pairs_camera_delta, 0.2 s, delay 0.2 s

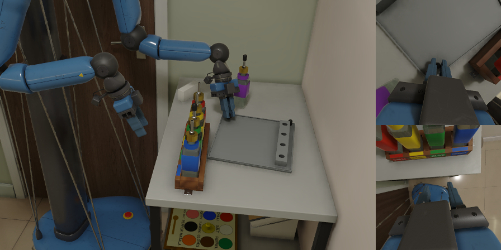R -141 7 1235, 41 77 49, -1 54 -84, 45. L 151 -40 1487, 18 97 18, -89 24 -40, 14. Base. Camera 807, 2 -84 -54

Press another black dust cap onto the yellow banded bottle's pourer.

R: position x=+0 y=+0 z=+0 | L: position x=-10 y=-68 z=-63 rotation rx=+0.1 ry=-1.5 rz=-0.5 grip=-8 | base forward=+0 left=+0 turn_left=+0.0
